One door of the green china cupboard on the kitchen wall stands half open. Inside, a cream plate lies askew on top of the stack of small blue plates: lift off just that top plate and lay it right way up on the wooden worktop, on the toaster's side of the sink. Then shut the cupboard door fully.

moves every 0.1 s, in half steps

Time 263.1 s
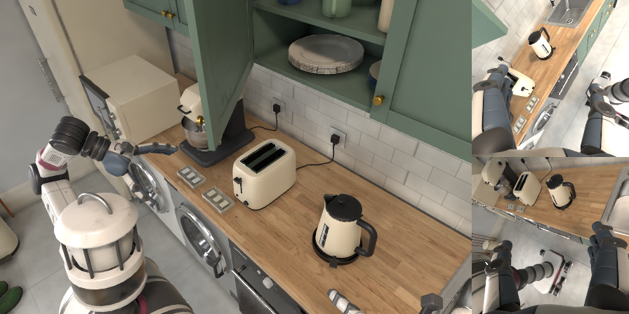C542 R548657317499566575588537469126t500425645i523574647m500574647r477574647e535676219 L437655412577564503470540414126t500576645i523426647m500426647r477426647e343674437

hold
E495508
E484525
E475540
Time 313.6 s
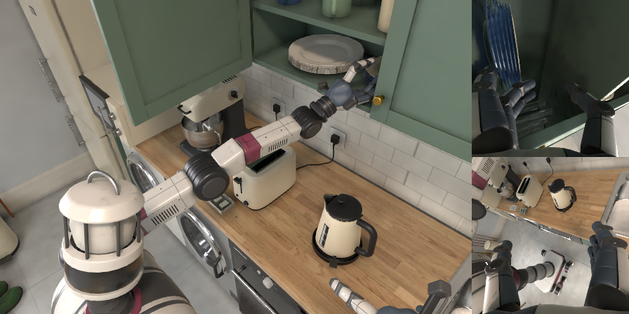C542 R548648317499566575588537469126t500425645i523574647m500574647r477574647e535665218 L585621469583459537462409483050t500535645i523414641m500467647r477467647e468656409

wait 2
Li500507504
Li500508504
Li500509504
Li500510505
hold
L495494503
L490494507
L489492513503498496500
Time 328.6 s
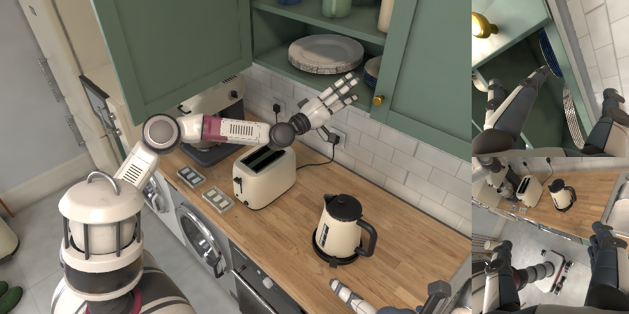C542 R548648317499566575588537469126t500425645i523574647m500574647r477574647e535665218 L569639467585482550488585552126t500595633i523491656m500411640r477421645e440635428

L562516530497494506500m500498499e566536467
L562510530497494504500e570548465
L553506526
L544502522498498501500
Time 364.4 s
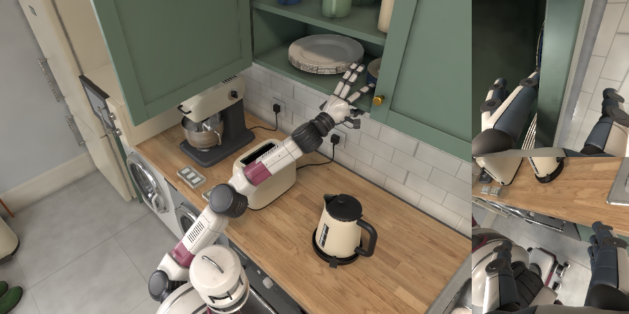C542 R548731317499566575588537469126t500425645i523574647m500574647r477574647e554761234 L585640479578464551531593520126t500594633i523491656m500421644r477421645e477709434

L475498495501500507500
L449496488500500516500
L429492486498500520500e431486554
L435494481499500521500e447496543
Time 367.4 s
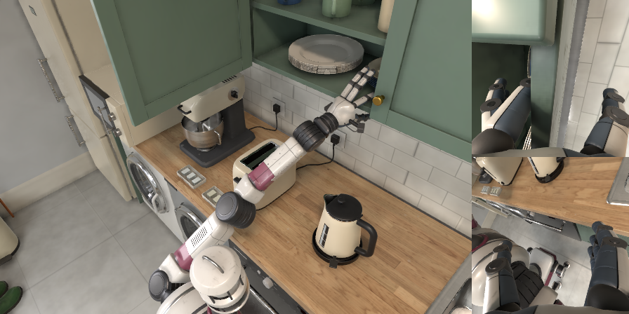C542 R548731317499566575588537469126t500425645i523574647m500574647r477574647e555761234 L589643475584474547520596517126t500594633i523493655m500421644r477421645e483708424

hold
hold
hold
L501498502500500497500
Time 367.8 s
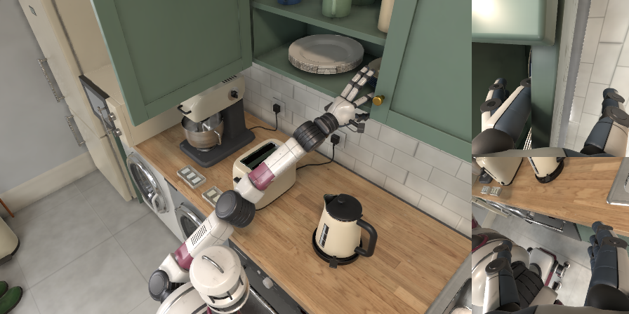C542 R548731317499566575588537469126t500425645i523574647m500574647r477574647e554761234 L589643475584473547521596518126t500595633i523494655m500421644r477421645e483709425

L503496503501500494500
L504496502502500493500
L501496502503500495500e502502506
L500496500e496504508
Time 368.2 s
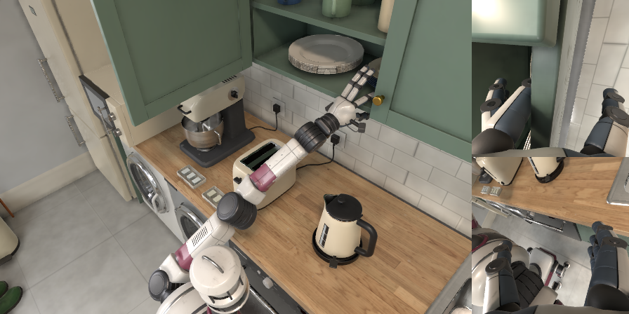C542 R548731317499566575588537469126t500425645i523574647m500574647r477574647e555761234 L590642475583469547524595519126t500595633i523498654m500421644r477421645e484709424

L500496500502500496500e499502506
L500494500503500495500e498504507
L500492500505500491500
L498490501504498489500
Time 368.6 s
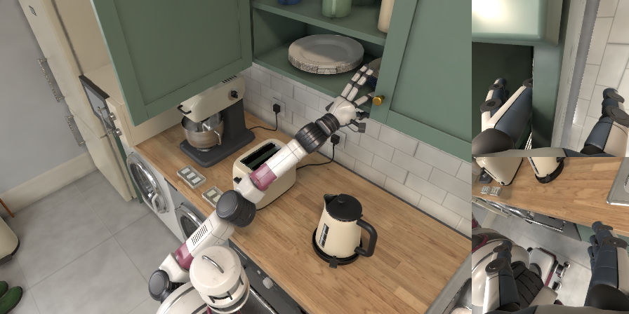C542 R548731317499566575588537469126t500425645i523574647m500574647r477574647e554761234 L590641475582465546528594521126t500594633i523502652m500421644r477421645e483710427

L499490498505500491500
L499492498505500493500
hold
hold
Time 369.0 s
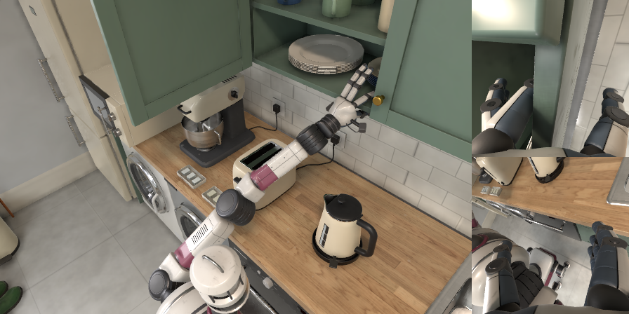C542 R548731317499566575588537469126t500425645i523574647m500574647r477574647e554761234 L590640475580461545532592524126t500594633i523504652m500421644r477421645e483711428

hold
L496498501
L494498505
L489498509499498498500
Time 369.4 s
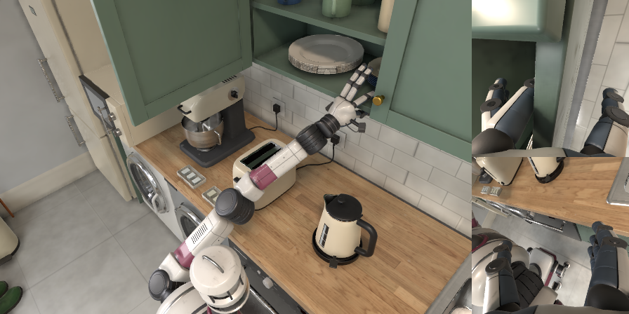C542 R548731317499566575588537469126t500425645i523574647m500574647r477574647e554761234 L589640475580461545532592524126t500594633i523504651m500421644r477421645e482711429

L487498513499496498500
L486498517
L486498517500496500500
L487498516
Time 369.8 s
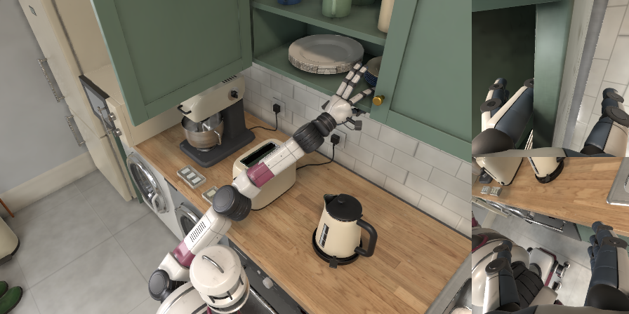C542 R548731317499566575588537469126t500425645i523574647m500574647r477574647e554761234 L586640479579461547531592525126t500594633i523504651m500421644r477421645e480711433

L487498513
L490498510500498497500
L494496508
hold
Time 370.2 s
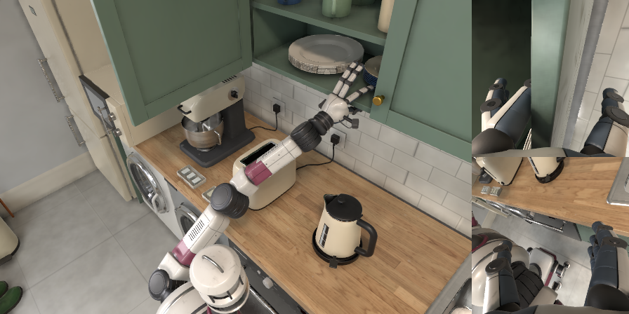C542 R548731317499566575588537469126t500425645i523574647m500574647r477574647e554761234 L585640481578460548531592525126t500594633i523505651m500421644r477421645e478711436

hold
hold
L498502501497500505500
L500506500493500511500
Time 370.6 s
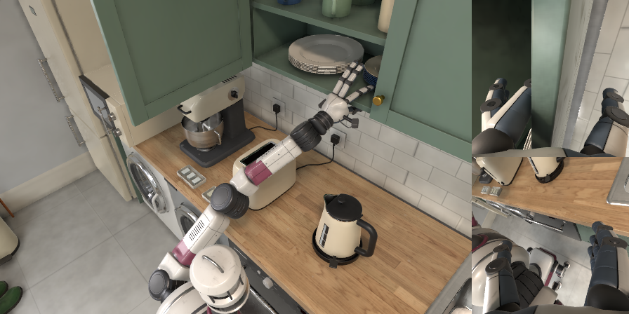C542 R548731317499566575588537469126t500425645i523574647m500574647r477574647e554761234 L585640481579462549529592525126t500594633i523505651m500421644r477421645e478711435

L500508500492498512500
L500512500490500513500
L499512498489500515500
L497512500490500516500
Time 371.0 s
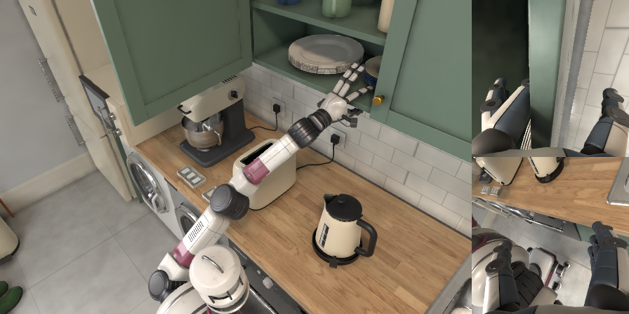C542 R548731317499566575588537469126t500425645i523574647m500574647r477574647e554761234 L584643482582474551520596518126t500594633i523495655m500421644r477421645e479709432

L497508497
L493504498497500503500
L488502510495496497500
L486500517492492494500
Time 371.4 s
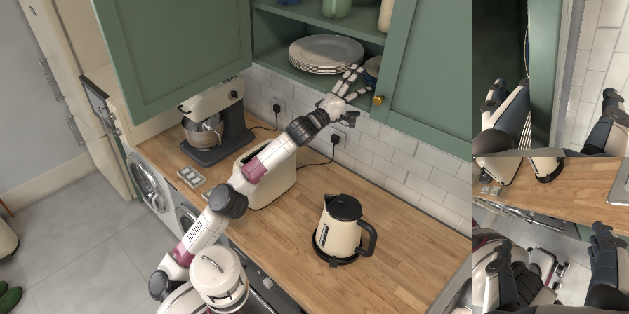C542 R548731317499566575588537469126t500425645i523574647m500574647r477574647e554761234 L583644482582478553516598514126t500594633i523491656m500421644r477421645e477708433

L487500521495492494500
L489500524499494498500
L490500526500496500500
L494498521
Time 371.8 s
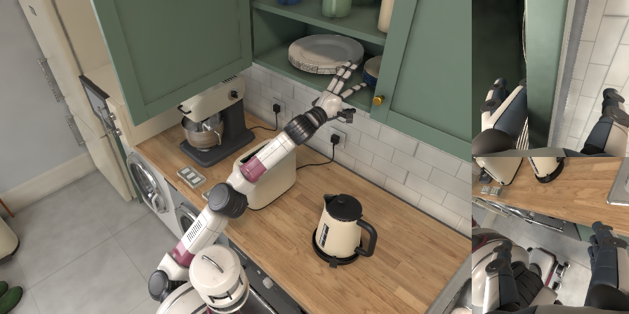C542 R548731317499566575588537469126t500425645i523574647m500574647r477574647e554761234 L580644487579478557518598513126t500594633i523491656m500421644r477421645e477708433

L499500514500498500500
L504500507
L506500501
L504500499500500500500e514500476
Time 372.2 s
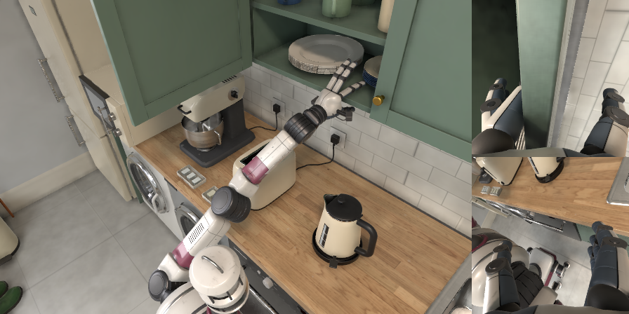C542 R548731317499566575588537469126t500425645i523574647m500574647r477574647e554761234 L580644489579478558518598513126t500594633i523491656m500421644r477421645e480708429

L500500500
hold
L500500500
Le502498493
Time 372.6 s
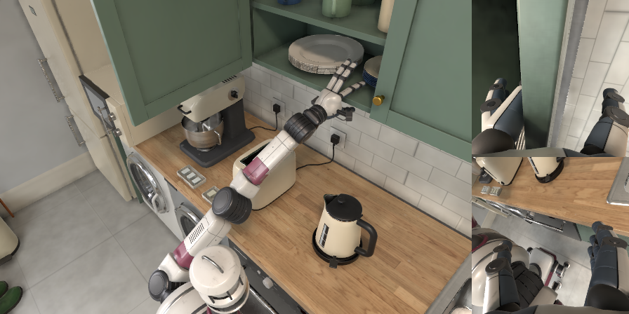C542 R548731317499566575588537469126t500425645i523574647m500574647r477574647e554761234 L581644489579479558517598512126t500594633i523491656m500421644r477421645e480708428

L501500502500500500500e505498488
hold
hold
hold
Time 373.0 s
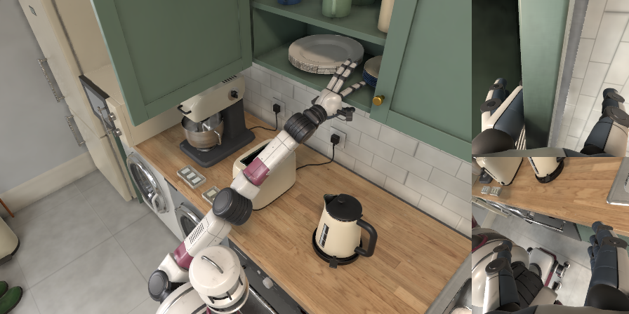C542 R548731317499566575588537469126t500425645i523574647m500574647r477574647e554761234 L581644489579479558517598512126t500594633i523491656m500421644r477421645e481707427

hold
hold
L501498502503500497500
L504496502503500495500
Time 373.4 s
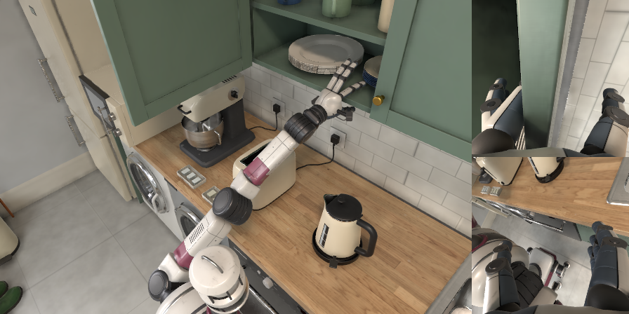C542 R548731317499566575588537469126t500425645i523574647m500574647r477574647e554761234 L581644489579478558518598513126t500594633i523491656m500421644r477421645e481707427

L503494503505500493500e498506510
L501494502505500493500e492506522
L500492500506500492500e490506529
L500492500506500492500e491506523
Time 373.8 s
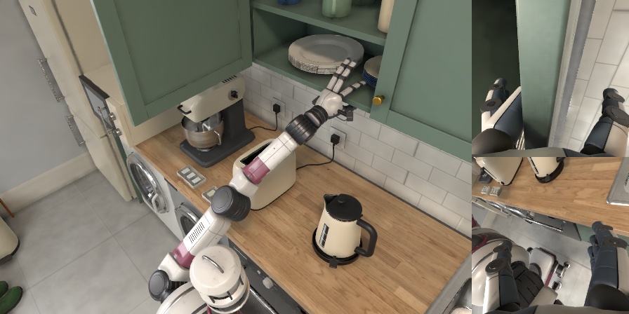C542 R548731317499566575588537469126t500425645i523574647m500574647r477574647e554761234 L581643489577472557523596516126t500595633i523497654m500421644r477421645e479709431

L500490500507500489500
L500490500507500489500
L500490500507500489500
L500490500507500489500
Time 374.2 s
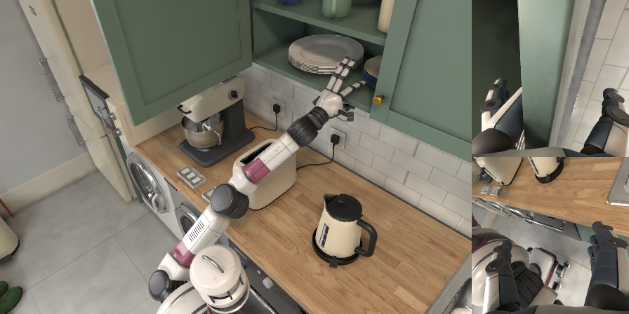C542 R548731317499566575588537469126t500425645i523574647m500574647r477574647e554761234 L581641489575464555529593521126t500595633i523503652m500421644r477421645e478710434

L500492500506500492500
L500494500
hold
hold
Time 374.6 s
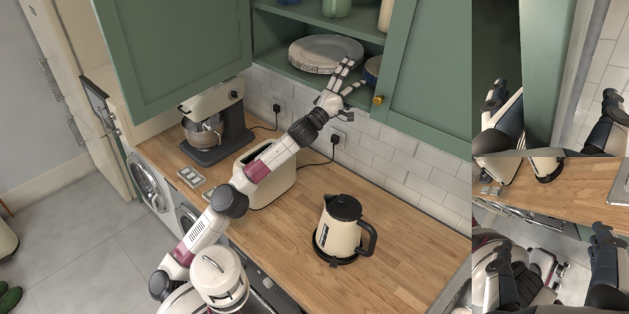C542 R548731317499566575588537469126t500425645i523574647m500574647r477574647e554761234 L581640489575462554531592523126t500594633i523504652m500421644r477421645e478710435

L501498494
L503498487499502498500
L505498481
L507498476502504499500
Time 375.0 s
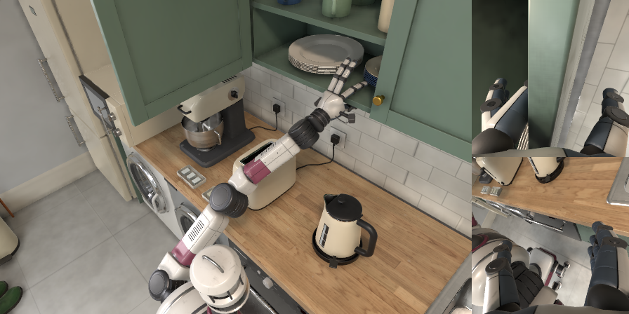C542 R548731317499566575588537469126t500425645i523574647m500574647r477574647e554761234 L582640486575462554531592522126t500594633i523504652m500421644r477421645e477710435

L508498475502504499500
L509498477499504498500
L509496477499504498500
L511496478499504498500
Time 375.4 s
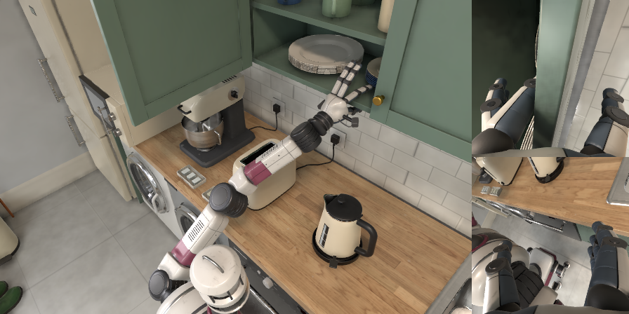C542 R548731317499566575588537469126t500425645i523574647m500574647r477574647e554761234 L584640481577462551532592521126t500594633i523504651m500421644r477421645e477710435

L506498485
L504498489500502500500
hold
hold
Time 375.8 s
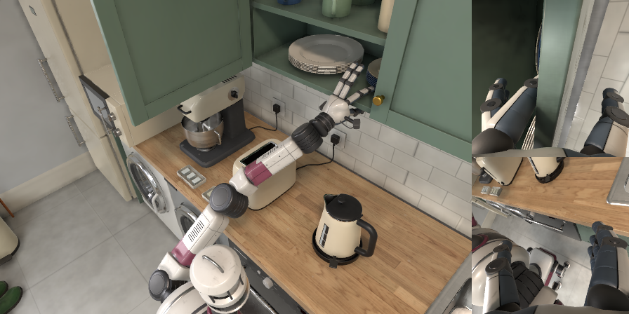C542 R548731317499566575588537469126t500425645i523574647m500574647r477574647e554761234 L585640480578462550532593521126t500594633i523505651m500421644r477421645e477710435

hold
L499502498498500501500
L499506498494500505500
L500508500492500509500
L500510500490500513500
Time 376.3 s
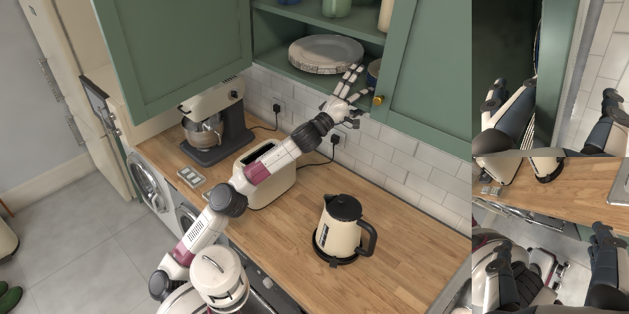C542 R548731317499566575588537469126t500425645i523574647m500574647r477574647e554761234 L585641479579467551528594518126t500594633i523501653m500421644r477421645e477709434

L500514500489500515500
L499514498489500515500
L496508498493500511500
L496504495
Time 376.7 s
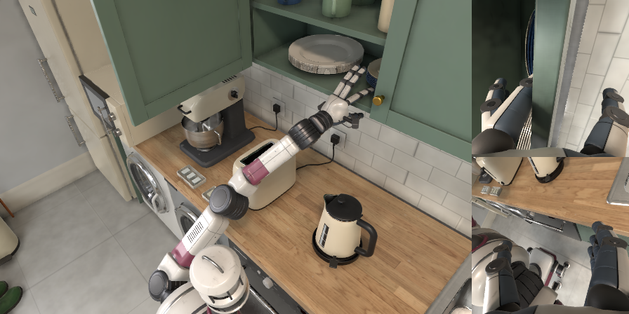C542 R548731317499566575588537469126t500425645i523574647m500574647r477574647e554761234 L584644479582478553518598512126t500594633i523491656m500421644r477421645e478707431

L501500489505504503500
L509496482509508505500
L515496480507506502500
L518498478503504500500
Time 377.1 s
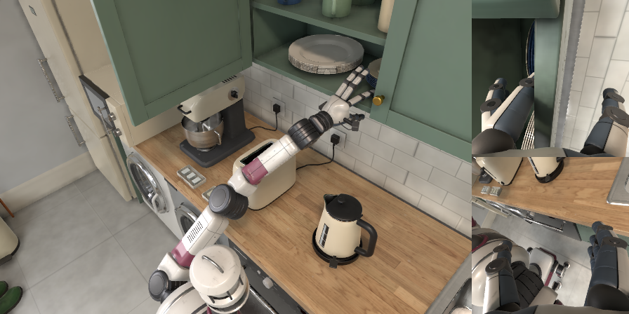C542 R548731317499566575588537469126t500425645i523574647m500574647r477574647e554761234 L586644476584478549517597515126t500594633i523491656m500421644r477421645e478707431

L518498478500504500500
L516498482500504500500
L512498490
L507502499
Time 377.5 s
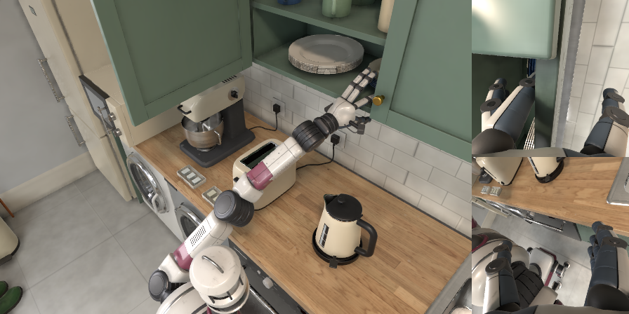C542 R548731317499566575588537469126t500425645i523574647m500574647r477574647e554761234 L589644472586478547517597515126t500594633i523491656m500421644r477421645e483707423

L503502503
hold
hold
hold
hold
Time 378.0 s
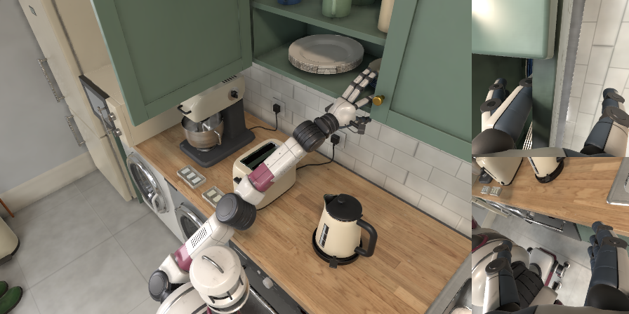C542 R548731317499566575588537469126t500425645i523574647m500574647r477574647e554761234 L590644473585478547517597515126t500594633i523491656m500421644r477421645e483707421

L501498502502500496500
L504494502505500493500e500506510
L504494502505500493500e497508515
L500492500504500492500e498504520
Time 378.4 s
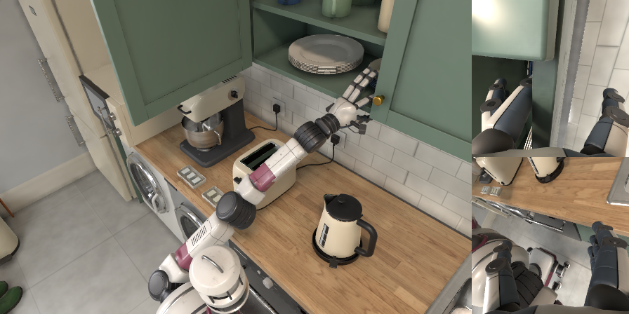C542 R548731317499566575588537469126t500425645i523574647m500574647r477574647e554761234 L590643473585474546521596517126t500594633i523494655m500421644r477421645e483708423

L500492500504500492500e494506518
L500492500504500492500e494504515
L499490498505500491500
L499490498507500489500
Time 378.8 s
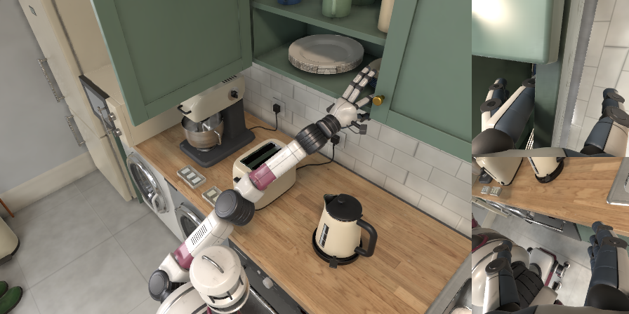C542 R548731317499566575588537469126t500425645i523574647m500574647r477574647e554761234 L590641473583467546527594520126t500595633i523500653m500421644r477421645e482709427

L500490500505500488500
L499490498505500488500
L499492498505500491500
hold
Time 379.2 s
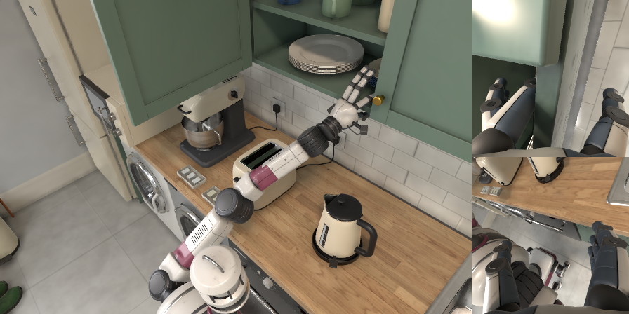C542 R548731317499566575588537469126t500425645i523574647m500574647r477574647e554761234 L590640473580460544533591524126t500594633i523504651m500421644r477421645e482711430

hold
hold
L496498501
L491498508500498500500
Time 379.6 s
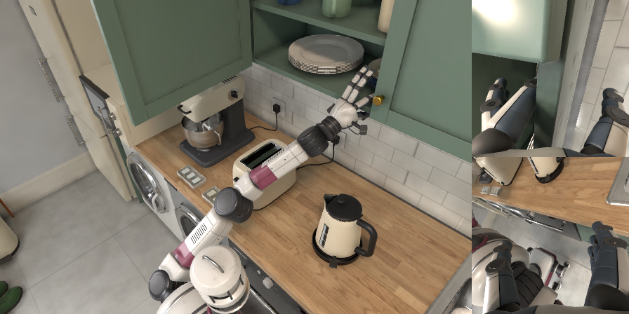C542 R548731317499566575588537469126t500425645i523574647m500574647r477574647e554761234 L590640473580460544533591524126t500594633i523505651m500421644r477421645e481711431

L486498514
L481496518499496498500
L482498522499496498500
L482498522500496500500
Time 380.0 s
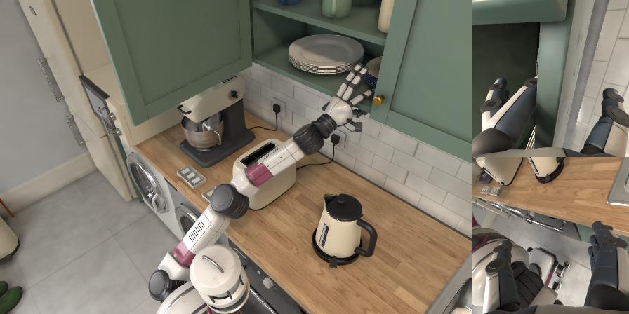C542 R548731317499566575588537469126t500425645i523574647m500574647r477574647e554761234 L586640477579460546532591525126t500594633i523505651m500421644r477421645e478710435

L484498521500496500500
L485498520499496498500
L490496516
L494496508502498499500
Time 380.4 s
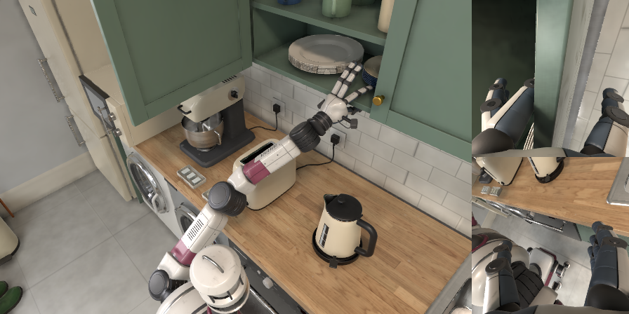C542 R548731317499566575588537469126t500425645i523574647m500574647r477574647e554761234 L584640481578460548531592525126t500594633i523505651m500421644r477421645e476710437

hold
L500498500
hold
hold
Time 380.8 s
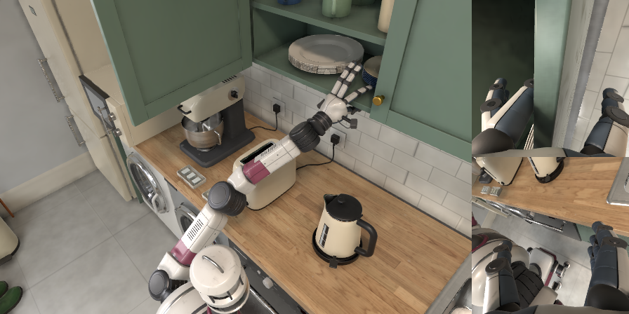C542 R548731317499566575588537469126t500425645i523574647m500574647r477574647e554761234 L584640481578460548531591526126t500594633i523505651m500421644r477421645e476710438

L498502501495500504500
L498506501490500510500
L498508501490500513500
L499510498491500515500
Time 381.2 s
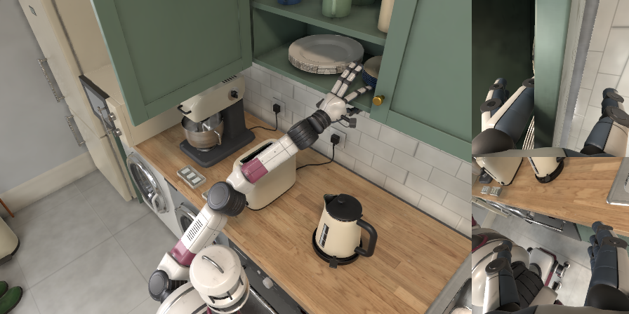C542 R548731317499566575588537469126t500425645i523574647m500574647r477574647e554761234 L583642481581469550524595521126t500594633i523499653m500421644r477421645e476709436

L500512500491500515500
L499512498490500513500
L496508498493500511500
L492504499495498504500
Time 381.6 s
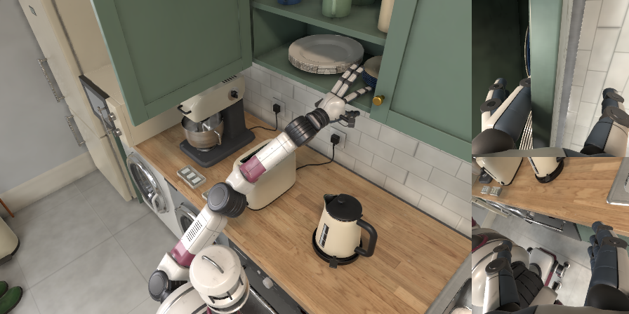C542 R548731317499566575588537469126t500425645i523574647m500574647r477574647e554761234 L583644481583479552516598515126t500594633i523491656m500421644r477421645e476707433

L489500509495494497500
L488500520492492494500
L489500524495494497500
L487500526499494498500
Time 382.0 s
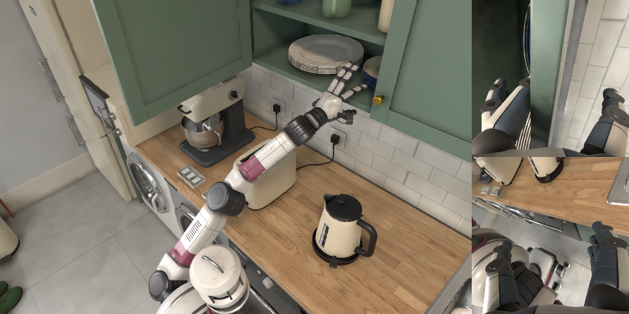C542 R548731317499566575588537469126t500425645i523574647m500574647r477574647e554761234 L580644485580479556518598512126t500594633i523491656m500421644r477421645e475707434

L490498526
L493500526500496500500
L501500517
L505500506
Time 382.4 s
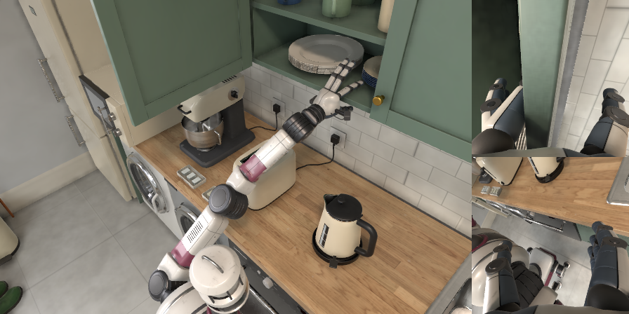C542 R548731317499566575588537469126t500425645i523574647m500574647r477574647e554761234 L579644490579479558517598513126t500594633i523491656m500421644r477421645e477707431

hold
L503500500498500501500e515502475
hold
L504504499
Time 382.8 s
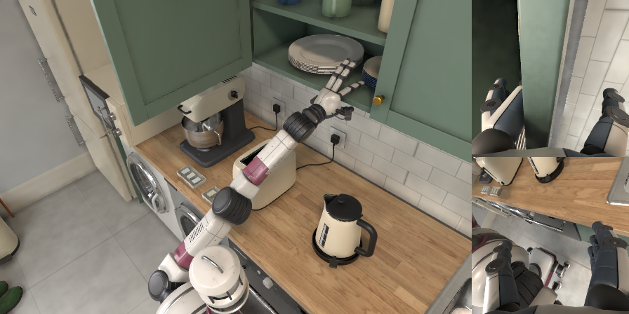C542 R548731317499566575588537469126t500425645i523574647m500574647r477574647e554761234 L580644490579479558517598512126t500595633i523491656m500421644r477421645e480707427

hold
hold
hold
L501498502503500497500
L503496503503500495500
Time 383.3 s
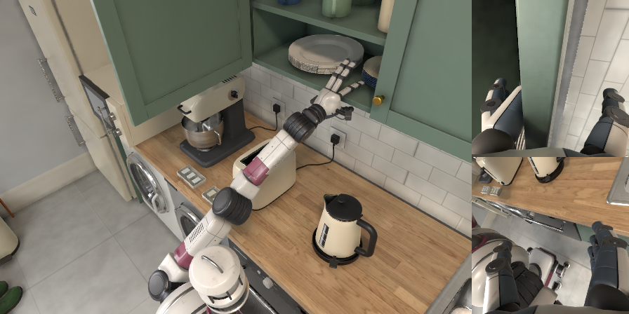C542 R548731317499566575588537469126t500425645i523574647m500574647r477574647e554761234 L580644490579479558517598512126t500595633i523491656m500421644r477421645e480707427

L503494503505500493500e499506511
L501492502505500493500e492512522
L500492500506500492500e493508532
L500490500507500489500
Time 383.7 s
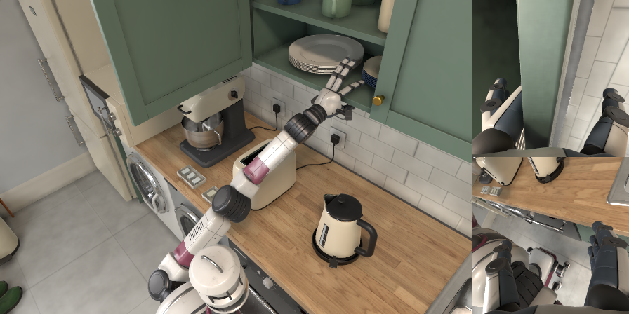C542 R548731317499566575588537469126t500425645i523574647m500574647r477574647e554761234 L580643490577473557522596516126t500595633i523496654m500421644r477421645e479709431

L500492500508500491500
L500490500508500491500
L500490500507500489500
L502488499508500488500
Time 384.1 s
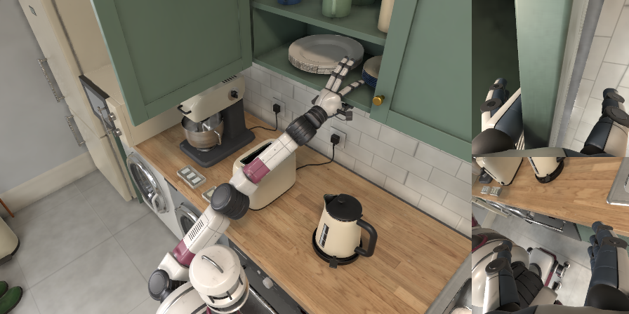C542 R548731317499566575588537469126t500425645i523574647m500574647r477574647e554761234 L580641490576467556527594520126t500595633i523501653m500421644r477421645e478711435

L500488500507500489500
L500490497506500492500
L500494497503500495500
hold
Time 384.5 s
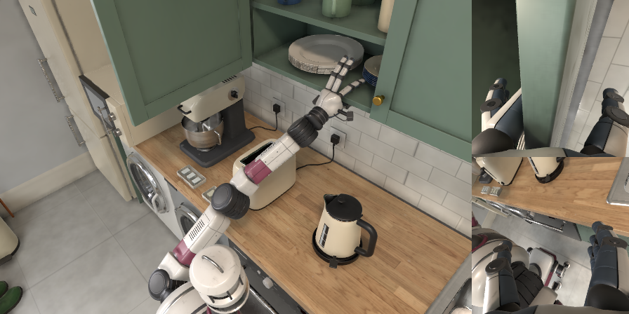C542 R548731317499566575588537469126t500425645i523574647m500574647r477574647e554761234 L580640490574460554532592524126t500594633i523504652m500421644r477421645e479712436

hold
L501496494
L501496489500502497500
L504496479500504497500
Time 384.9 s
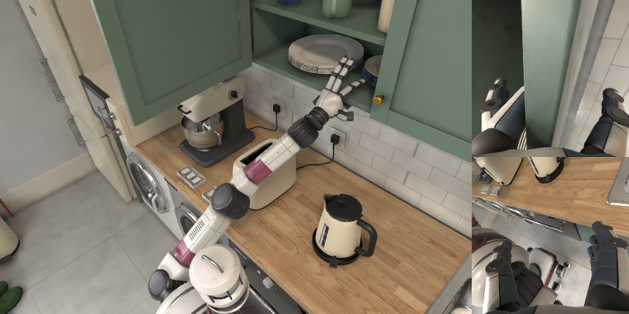C542 R548731317499566575588537469126t500425645i523574647m500574647r477574647e554761234 L581639489574459554533591524126t500594633i523504651m500421644r477421645e478712436

L505498475499504498500
L507498471500504500500
L509498470500504500500
L511498473499504498500
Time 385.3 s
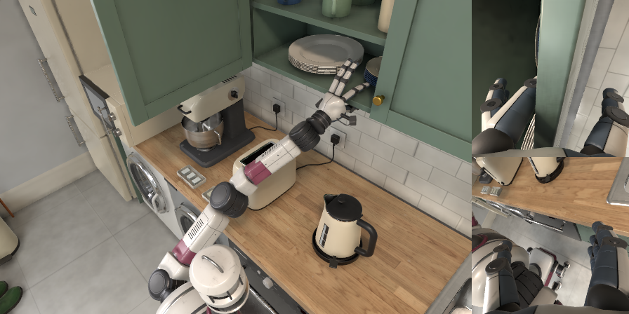C542 R548731317499566575588537469126t500425645i523574647m500574647r477574647e554761234 L582639483575459552533591523126t500594633i523504651m500421644r477421645e477712438

L511498476499504498500
L509498482500504500500
L505498491
L502496496500502497500
